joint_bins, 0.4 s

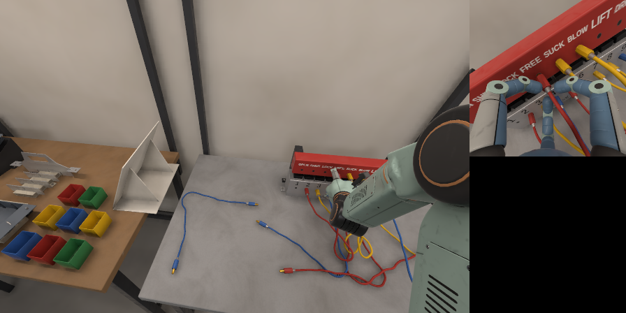R joints 5 29 129 13 -51 140, 586 -96 1023, 89 -25 -38, -46 -49 -74, 22, tips 0 -18 133, 17 10 133, -16 10 133. Torso joints 305. Base. Camera 54 222 1565, 75 11 -66, 14 -99 0

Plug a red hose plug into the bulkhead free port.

128 127 128 128 128 128 26 128 126 128 124 126 128 132 125 128 128 128 128 128
